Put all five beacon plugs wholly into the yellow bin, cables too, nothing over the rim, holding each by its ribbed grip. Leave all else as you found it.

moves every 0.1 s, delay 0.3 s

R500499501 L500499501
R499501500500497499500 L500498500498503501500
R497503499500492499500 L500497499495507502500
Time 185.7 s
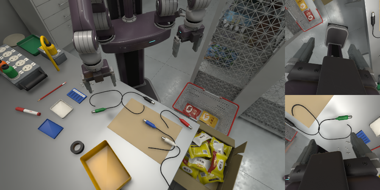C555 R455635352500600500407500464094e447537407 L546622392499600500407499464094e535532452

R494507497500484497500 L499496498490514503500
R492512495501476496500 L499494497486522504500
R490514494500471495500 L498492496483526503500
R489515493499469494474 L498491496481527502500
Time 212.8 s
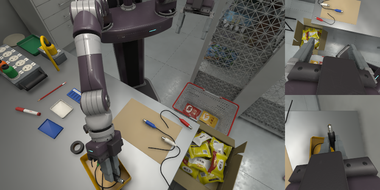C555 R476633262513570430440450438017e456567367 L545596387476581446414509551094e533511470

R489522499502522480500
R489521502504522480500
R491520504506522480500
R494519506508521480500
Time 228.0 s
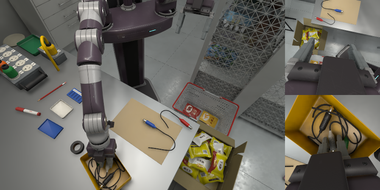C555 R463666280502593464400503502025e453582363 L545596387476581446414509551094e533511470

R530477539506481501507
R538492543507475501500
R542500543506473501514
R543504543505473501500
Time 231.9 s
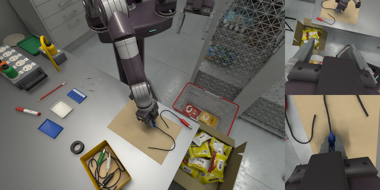C555 R509668324522596485444500417017e474563377 L546596387476581446414509551094e533511470

R486446492500515501500
R482443489499519502500
R477446486499522502500
R472451482499524503500
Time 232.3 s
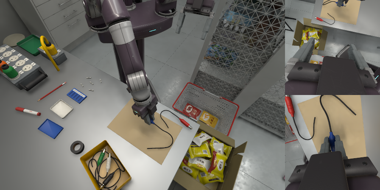C555 R505651321519596481433499425017e470550382 L545596387476581446414509551094e533511470

R467460479498525503500
R464466477497525503500
R464476478497522503500
R465484479497519503500
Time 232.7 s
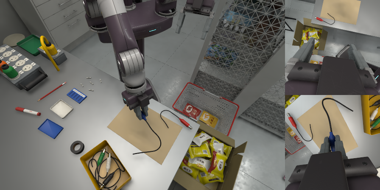C555 R495629314510596475413496450017e465541385 L545596387476581446414509551094e533511470

R470491482498515503500
R475495485498512502500
R482498490498508502500
R489498495499505501500
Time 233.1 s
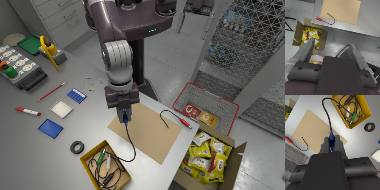C555 R480620305498595470403491479017e461541383 L545596387476581446414509551094e533511470

R495498498
hold
hold
hold
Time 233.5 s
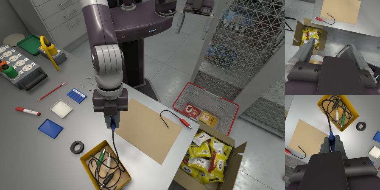C555 R474620301493595469401489490017e460542382 L545596387476581446414509551094e533511470

hold
hold
hold
hold
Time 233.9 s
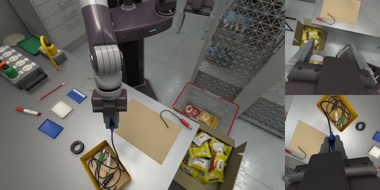C555 R474620301493595469401489490017e460542381 L545596387476581446414509551094e533511470

hold
hold
R500507500501500498500
R499516498503499495500
R497526492504500491500
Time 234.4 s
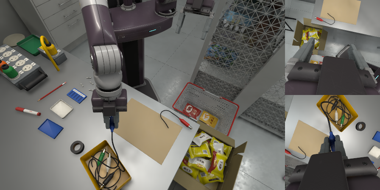C555 R474620301493595469401489490017e460542381 L545596387476581446414509551094e533511470

R495534486504502488500
R491538480502505490500
R487536478499506495500
R482535480497503500500
